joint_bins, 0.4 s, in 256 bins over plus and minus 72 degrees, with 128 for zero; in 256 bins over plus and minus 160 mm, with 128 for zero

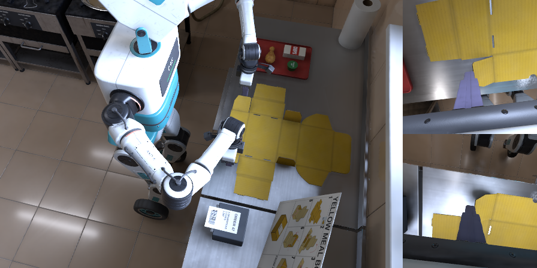R joints 93 41 -104 114 -93 79 -108, 402 -160 900, 0 -2 -100, -1 100 -2, 0. L joints 103 43 -115 116 -89 72 -108, 396 180 902, 0 1 -100, 2 -100 -1, 0. Torso joints 387. Base. Camera 475 -759 2185, -14 47 -87, 97 25 -2

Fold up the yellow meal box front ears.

129 133 128 130 128 129 125 0 131 132 126 130 128 128 126 0 128 128 128 128
